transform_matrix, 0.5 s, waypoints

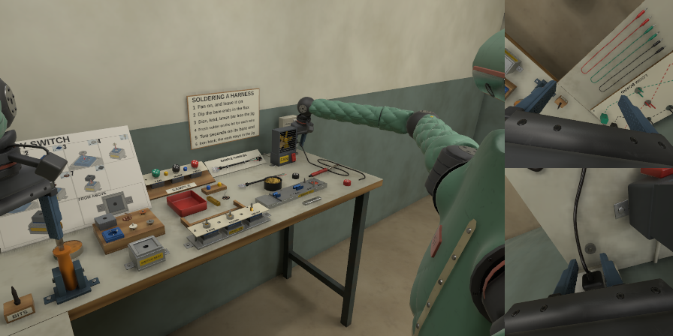R 600 -980 50, 19 -16 -97, 66 75 0, 39. L 754 311 262, 0 0 -100, 0 100 0, 110. Base. Camera 324 563 535, 30 -88 -37, -95 -31 -1
right matrix: -0.728 0.658 0.192 0.600 0.638 0.753 -0.164 -0.980 -0.253 0.003 -0.968 0.050; gripper: 0.039
left matrix: -1.000 0.000 -0.002 0.754 0.000 1.000 0.003 0.311 0.002 0.003 -1.000 0.262; gripper: 0.110
base: 0.000 0.000 0.000

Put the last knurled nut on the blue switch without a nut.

right matrix: -0.728 0.658 0.192 0.599 0.638 0.753 -0.164 -0.980 -0.252 0.003 -0.968 0.016
left matrix: -1.000 0.000 -0.002 0.753 0.000 1.000 0.001 0.311 0.002 0.001 -1.000 0.262
